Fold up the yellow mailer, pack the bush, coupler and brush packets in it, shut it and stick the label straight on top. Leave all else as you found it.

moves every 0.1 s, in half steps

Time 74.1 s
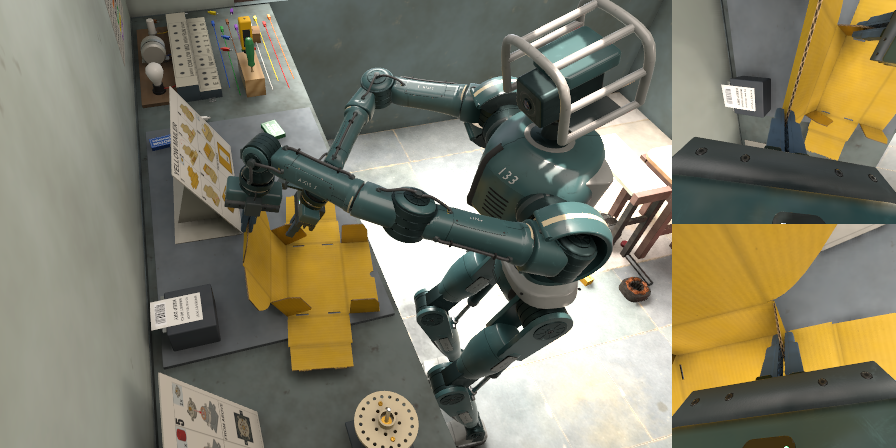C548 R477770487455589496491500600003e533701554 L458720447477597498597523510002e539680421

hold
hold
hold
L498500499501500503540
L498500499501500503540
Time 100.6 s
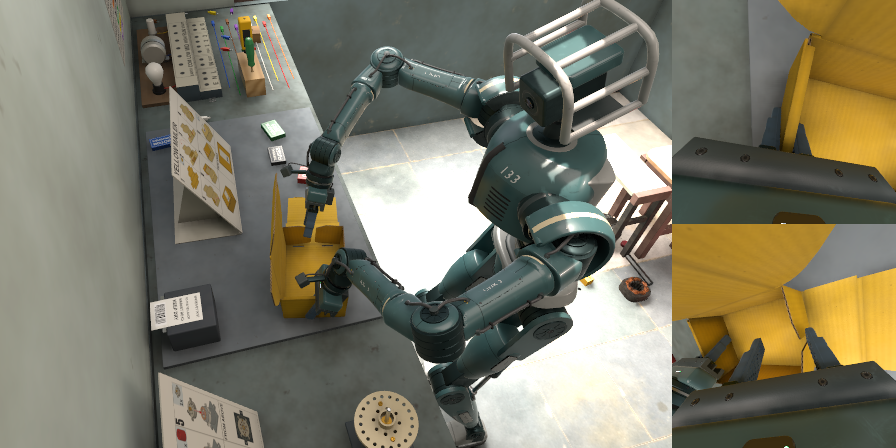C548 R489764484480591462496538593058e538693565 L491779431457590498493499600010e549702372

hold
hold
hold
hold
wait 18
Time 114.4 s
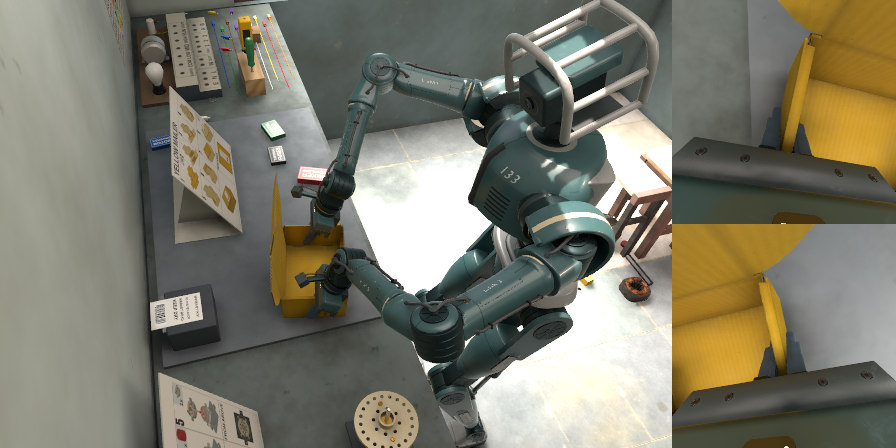C548 R488778488462593499496500600008e531686547 L491779431457590498493499600010e549702372

hold
hold
R494502499498500499500
hold
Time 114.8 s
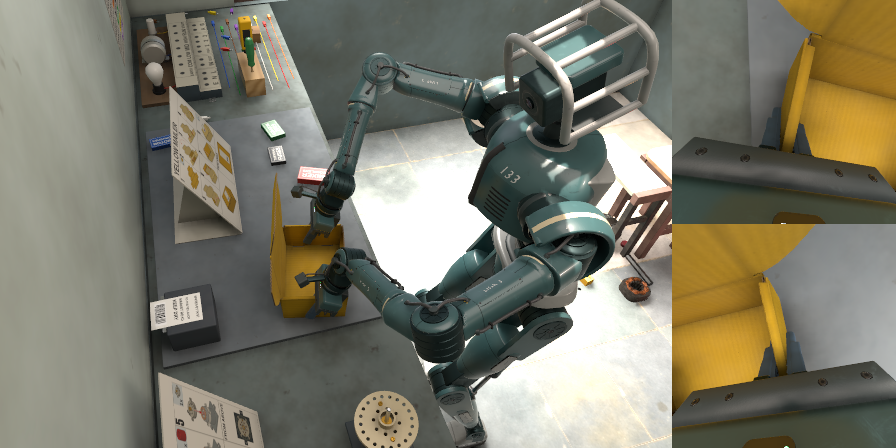C548 R488778488462593499496499600008e531686547 L491779431457590498493499600010e549702372

hold
hold
hold
hold
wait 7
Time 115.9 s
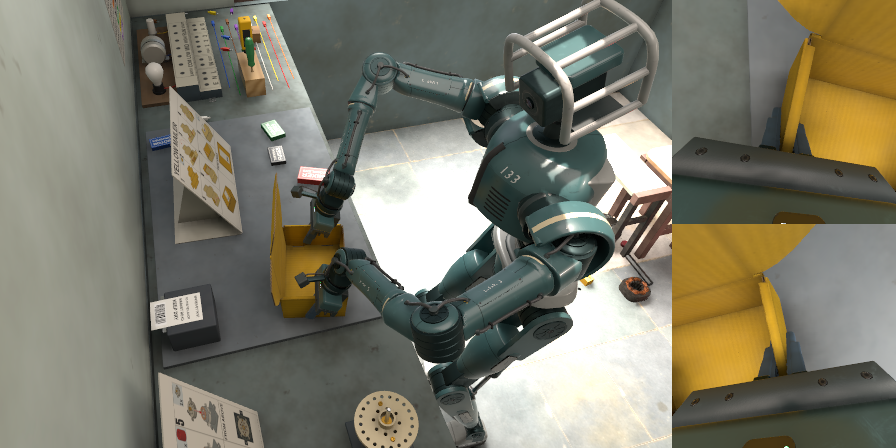C548 R488778488462593499496499600008e531686547 L491779431457590498493499600010e549702372

hold
hold
hold
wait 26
R496512500498502508509e500516509
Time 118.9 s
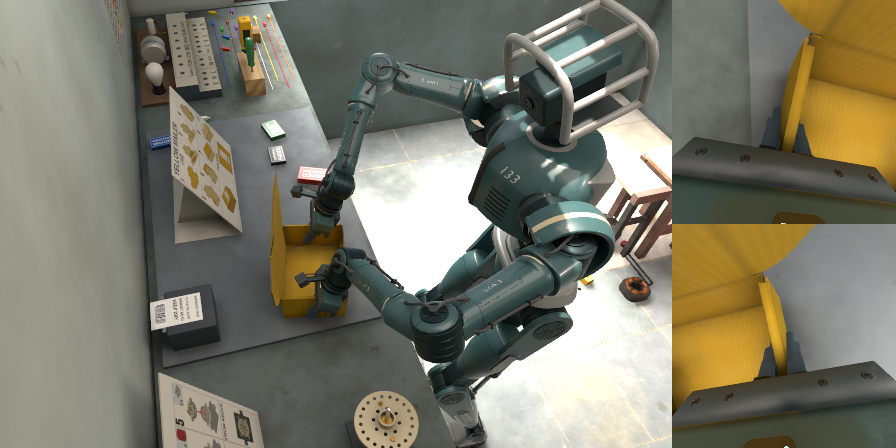C548 R488778488462593499495499600008e531686547 L491779431458591498493499600010e549702372

R496522500499502517500e499532511
R496528500499502517500e499532511
R498534499e498526504
R498536499e497522496
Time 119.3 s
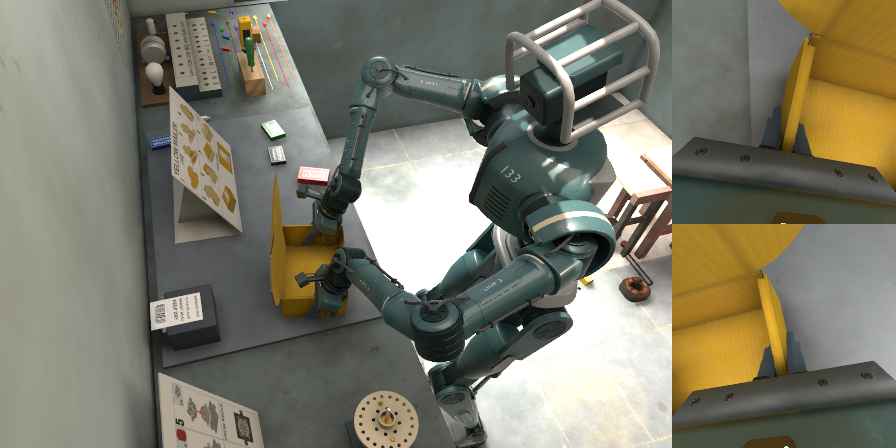C548 R488779488454589498496500600009e531690549 L491779431458591498493499600010e549701373

R498542499e497520492
R498542499501498498509
R498540499500498500500
hold
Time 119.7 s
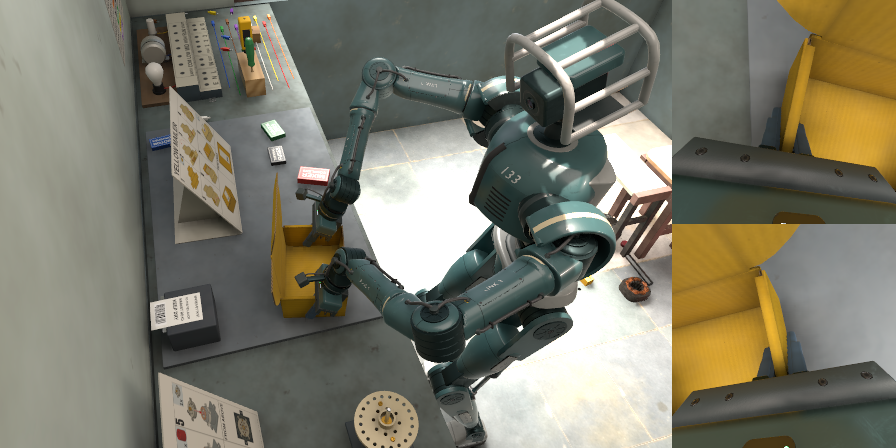C548 R488780488455590499496500600010e531691548 L491779431458591498493499600010e549702373

hold
hold
hold
hold
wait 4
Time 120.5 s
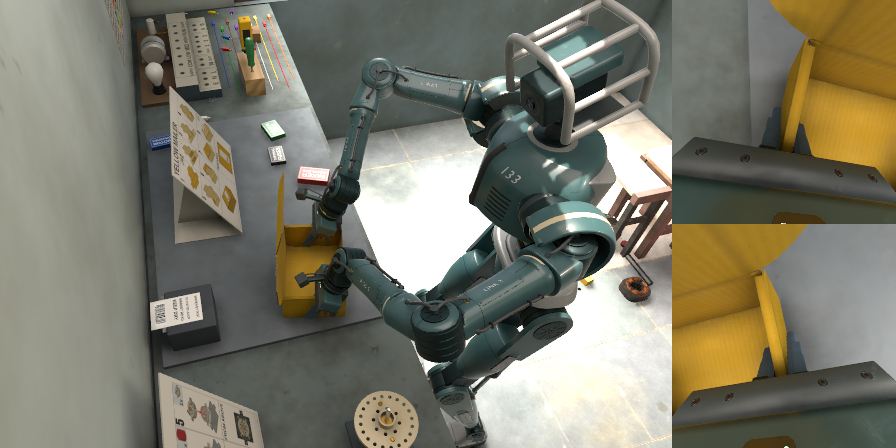C548 R488780488456590498496500600010e531691548 L491779431458591498493499600010e549702373

hold
hold
hold
hold
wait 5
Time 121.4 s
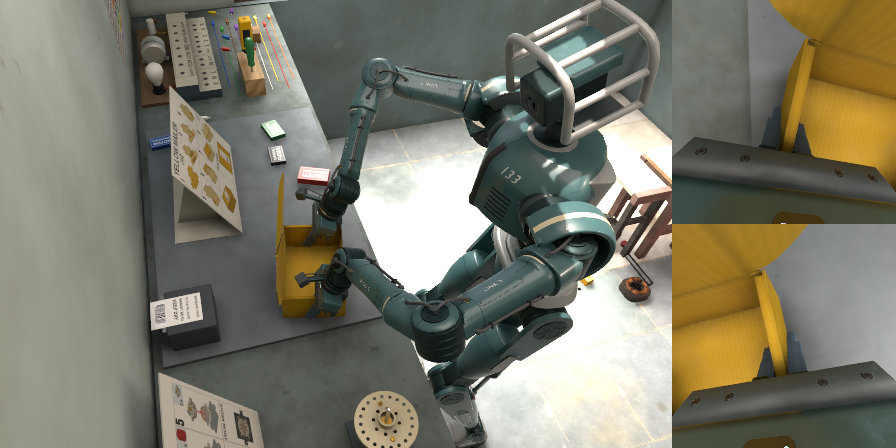C548 R488780488456590498496500600010e531691548 L491779431458591498493499600010e549702373

hold
hold
hold
hold
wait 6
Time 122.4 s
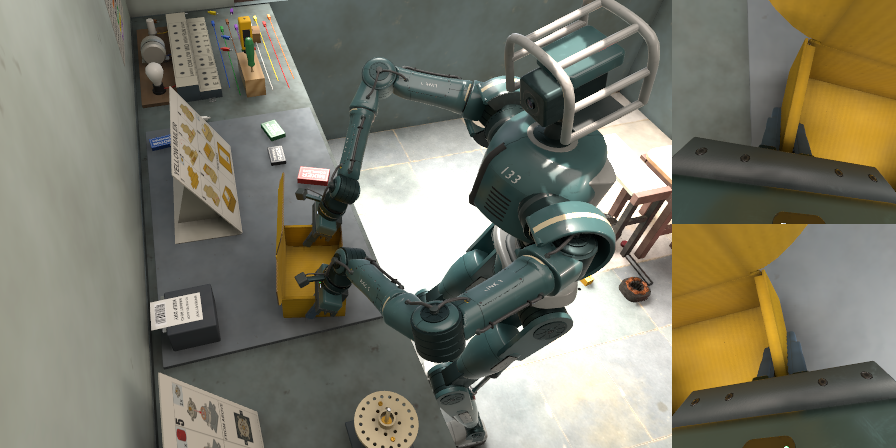C548 R488780488456590498496500600010e531691548 L491779431458591498493499600010e549702373

hold
hold
R496536500
hold
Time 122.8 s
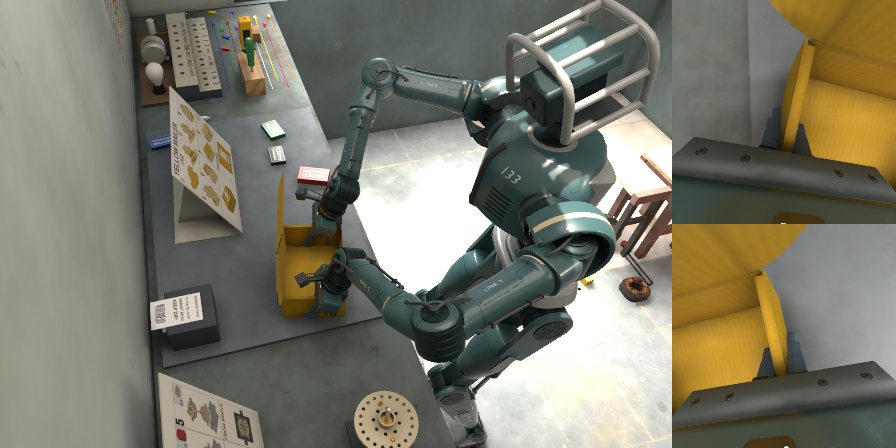C548 R488780488456590498496500600010e531691548 L491779431458591498493499600010e549702373

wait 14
R496540500
R496544500
hold
hold
hold
hold
hold
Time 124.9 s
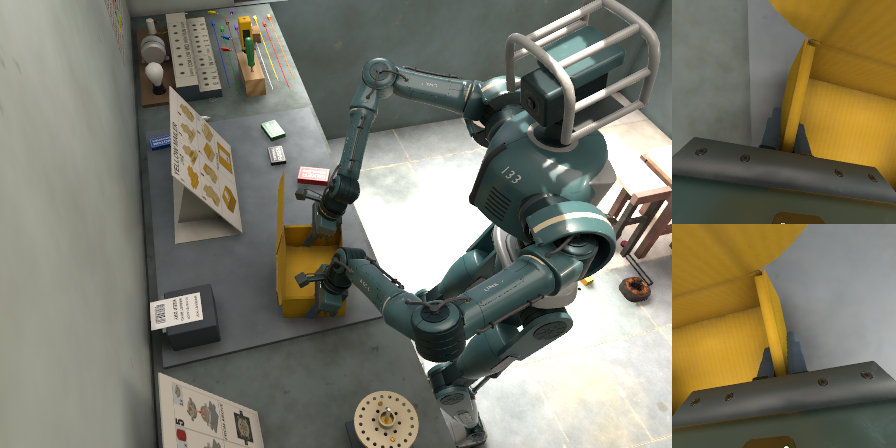C548 R488780488456590498496500600010e531691548 L491779431458591498493499600010e549702373

hold
hold
hold
hold
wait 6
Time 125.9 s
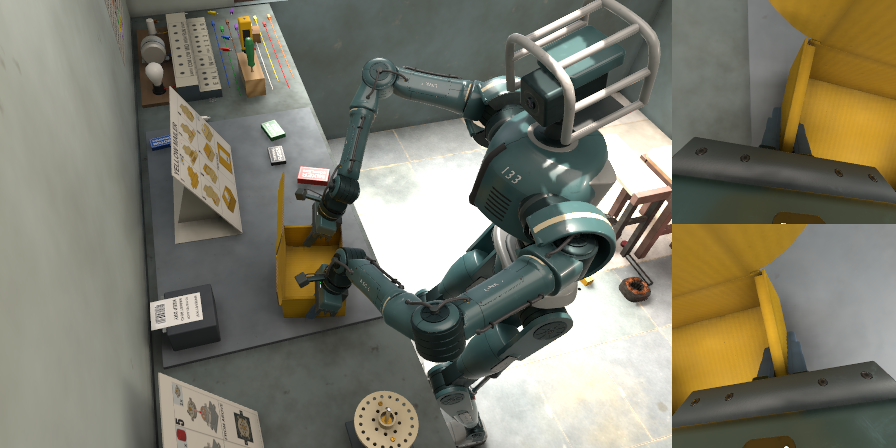C548 R488780488456590498496500600010e531691548 L491779431458591498493499600010e549702373

hold
hold
hold
hold
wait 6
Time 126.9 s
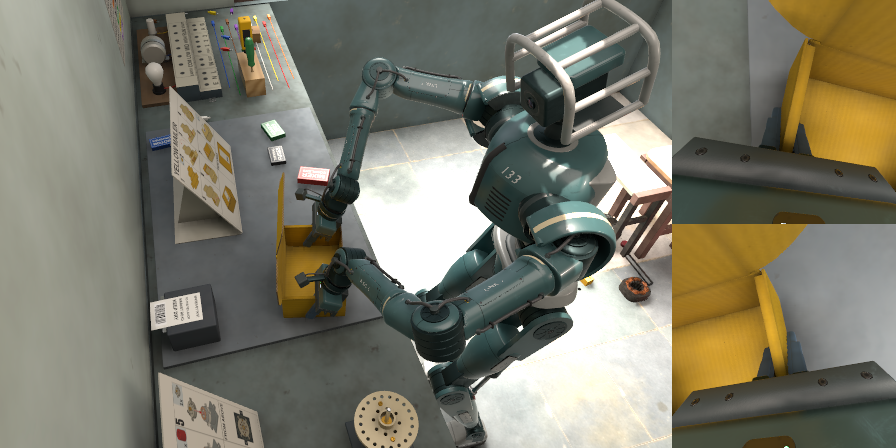C548 R488780488456590498496500600010e531691548 L491779431458591498493499600010e549702373

hold
hold
hold
hold
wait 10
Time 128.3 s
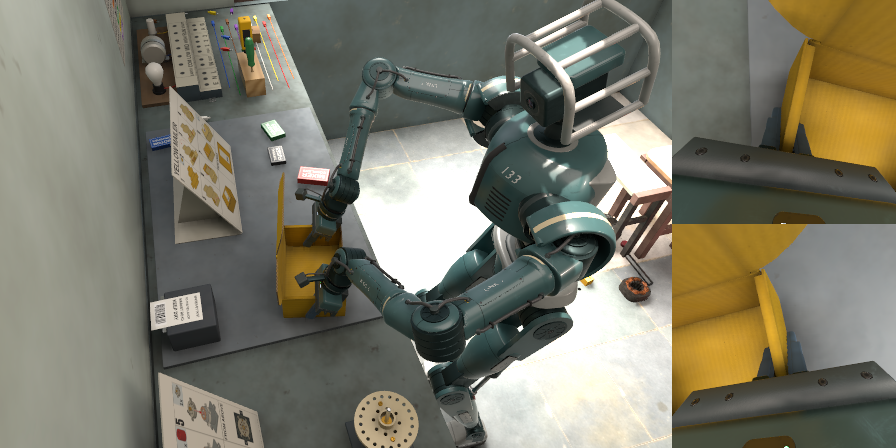C548 R488780488457590498496500600010e531691548 L491779431458591498493499600010e549702373

hold
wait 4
R497522501500500504512 L498528499498502508512
R498504499 L498512499
R497494501 L499500497
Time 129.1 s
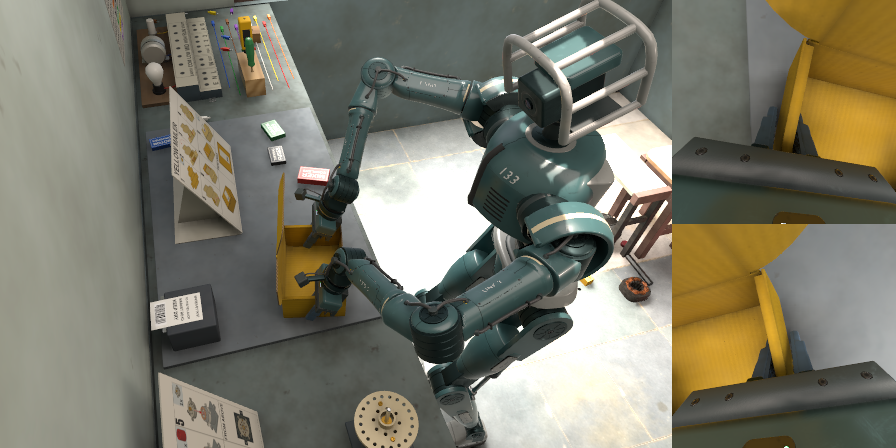C548 R488780488457590498496500600022e532691549 L491779431458591498494499600022e549702372

R497490501 L499492497
R498492499 L499492497
hold
hold
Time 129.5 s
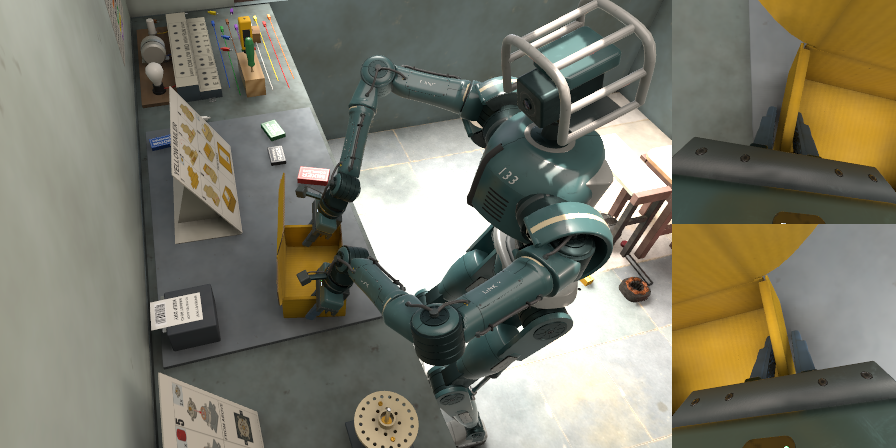C548 R488778488455589498496500600022e532690550 L491777431455589497494500600022e550701371

hold
hold
hold
R502502501
R504502500 L500504500
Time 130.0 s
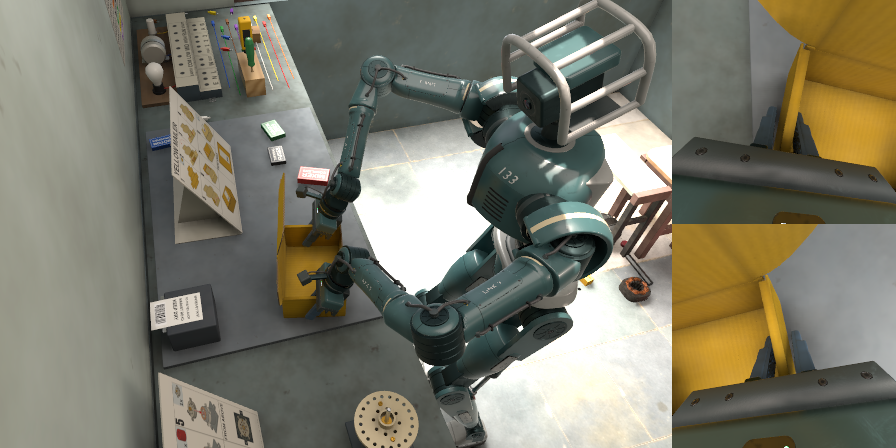C548 R488778488455589498496500600022e532690550 L491777431454589497494500600022e550701371

R504500500
hold
hold
R500498500 L500496500
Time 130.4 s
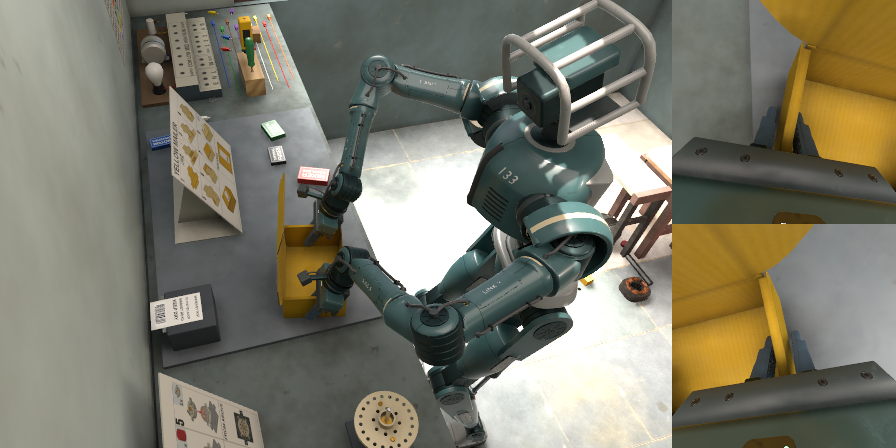C548 R488778488455589498496500600022e532690550 L491777431454589497494500600022e550701371

R502472501 L502472501
R505440504e509458513 L504440502e504464491
R510410511e518440524 L512408499e511446485
R517400526500502500540e526438539 L520392494501500498522e522440477
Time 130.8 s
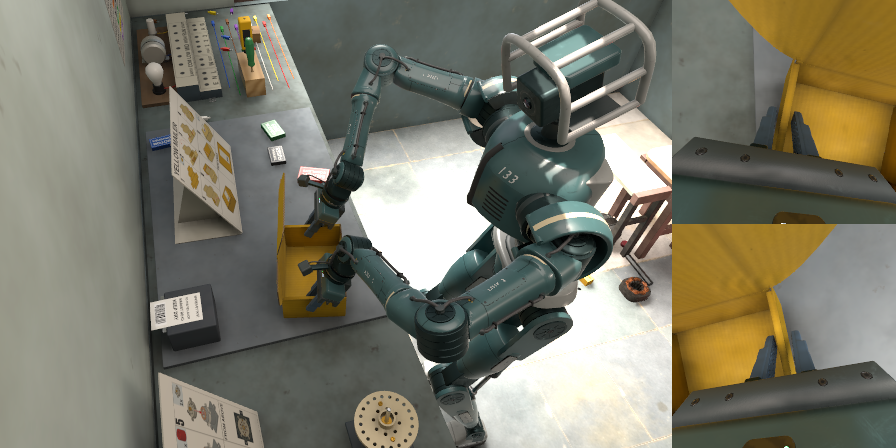C548 R489766489455589498496500600022e534682553 L492765431454589498494500600022e551695369

R521422559500508496540e538452564 L551404486501508494500
R524452595498516490540e548472582 L581422478499518488500
R523476617498526486540 L600438474499526484500
R520486622495536482535 L608444473497528483500
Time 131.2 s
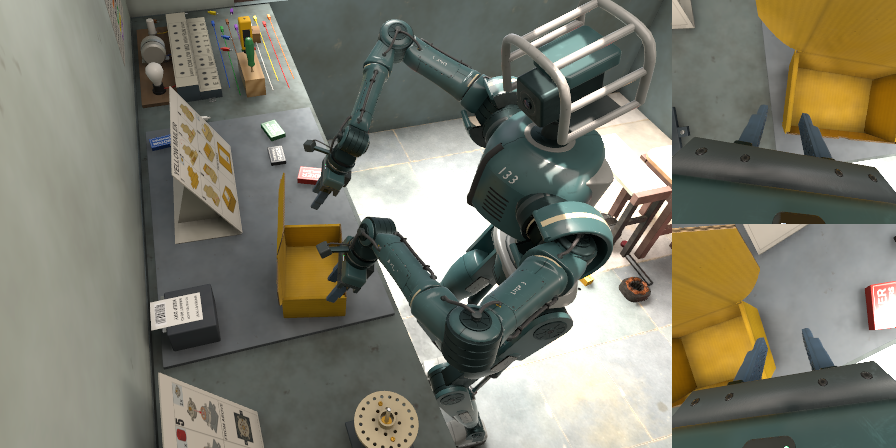C548 R494754506460591502507502600054e544675569 L507747427460592502505500600044e561685359

R515494624494540480500 L610450472498530481500
R509498626494542480500e554510565 L605452474498530481500
R503500625496542480500 L587460479499524484500
R499500621496540480500e545528550 L565470484499518488500
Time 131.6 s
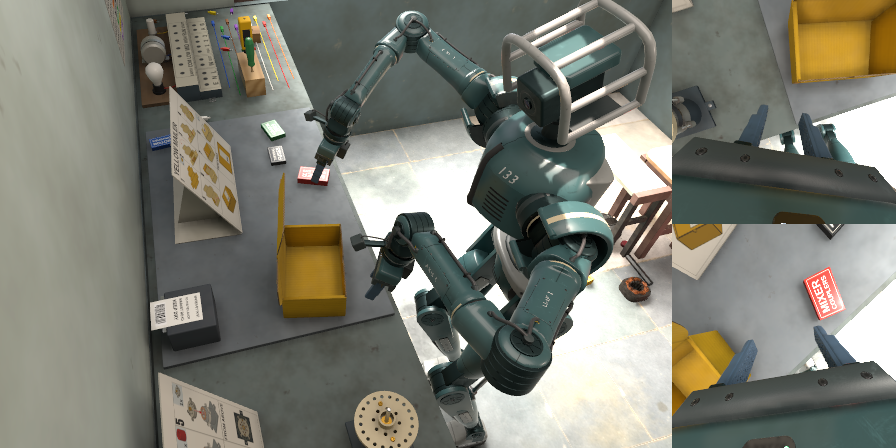C548 R497752532474596507537503593080e556677584 L528737421472596507525500597044e575682349

R497502600497532483500e533532538 L535486492
R497502572497524488500
R498502537 L500502500499500497500
R499502511501504498500
